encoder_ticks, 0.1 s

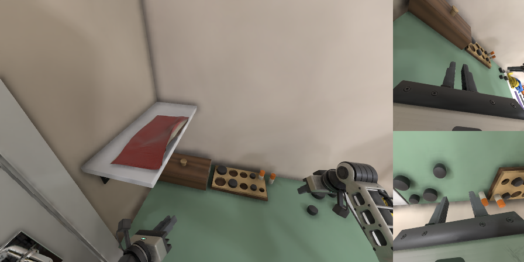R joints 11 30 9 90 31 -84 -6, 474 -429 100, 38 -2 -93, 4 100 0, 46. L joints -29 3 -11 116 40 -25 -15, 371 86 92, 81 -45 -37, -24 -84 49, 15. Torso joints 483. Base. Head 0 34. Camera 128 0 614, 83 0 -56, 0 -100 0
2174,2394,2155,3076,2397,1093,1980,46,1713,2082,1928,3367,2498,1759,1881,15,483,0,0,2048,2048,2438

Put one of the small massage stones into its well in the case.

2123,2405,2189,3058,2421,1138,1943,46,1713,2081,1928,3367,2498,1758,1882,15,483,0,0,2048,2050,2438
